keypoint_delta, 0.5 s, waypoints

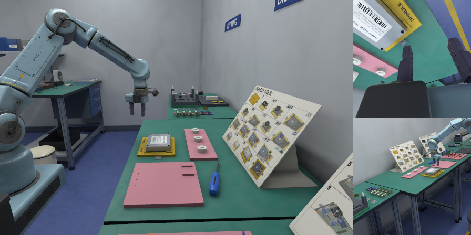R -159 257 924, 0 100 0, -90 0 43, 50. Base. Camera 1219, 0 29 96, 100 0 0

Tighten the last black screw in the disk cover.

done
